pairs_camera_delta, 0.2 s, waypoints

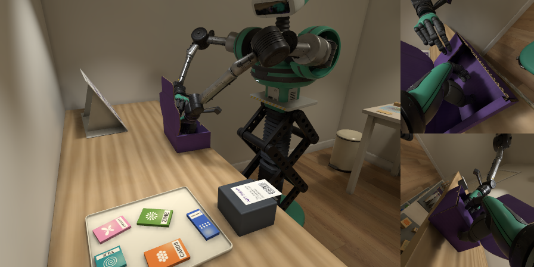R -88 -74 1192, -18 95 -26, 51 -13 -85, 61, tips 15 9 124, 24 88 125, 6 84 125, -10 40 66, -21 39 60. L -57 27 1093, -14 92 36, 28 39 -88, 42, tips 15 -18 125, 24 -75 125, 6 -75 125, -10 -40 66, -22 -39 59. Base. Camera 475, 1 -92 -39

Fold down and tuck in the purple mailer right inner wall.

R: position x=-5 y=+5 z=-2 rotation rx=+0.1 ry=-0.2 rz=+0.2 grip=-23 thumb thumb_x=+0 thumb_y=+11 thumb_z=+0 index index_x=+0 index_y=-7 index_z=+0 middle middle_x=+0 middle_y=-7 middle_z=-1 ring ring_x=+0 ring_y=+0 ring_z=-5 little little_x=+0 little_y=+0 little_z=-3 | L: position x=+3 y=+8 z=+2 rotation rx=-0.8 ry=+0.2 rz=+0.3 grip=+1 thumb thumb_x=+0 thumb_y=+0 thumb_z=-1 index index_x=+1 index_y=+0 index_z=+1 middle middle_x=+0 middle_y=+0 middle_z=+0 ring ring_x=+0 ring_y=+0 ring_z=+0 little little_x=+0 little_y=+0 little_z=+0 | base forward=+0 left=+0 turn_left=+0.0
